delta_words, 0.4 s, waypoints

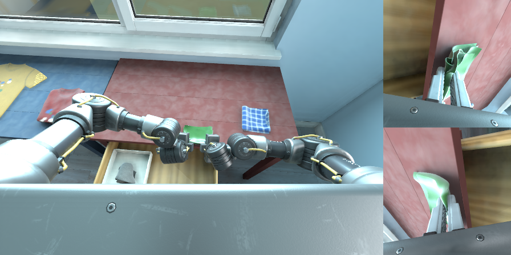R 70 679 286, -12 81 57, -6 56 -82, 5. L -19 678 292, 21 81 54, 6 -56 82, 12. Base. Head 0 61. Camera 1509, 0 88 48, 100 0 0

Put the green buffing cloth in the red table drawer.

R left 27 up 109 away 23 tipnear 17 tipleft 2 close 5 L left 29 up 108 away 23 tipnear 17 tipleft 1 close 12 B500500500 E500500
